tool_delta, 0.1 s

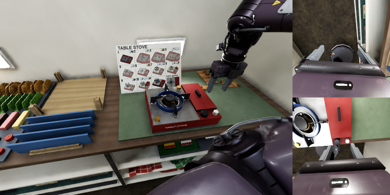R 303 319 398, 0 100 0, 99 0 16, 60. L -539 377 -101, 0 100 0, 16 0 99, 110. Base. Head -36 43. Camera 540, 0 68 73, 100 0 0

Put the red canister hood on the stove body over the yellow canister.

done
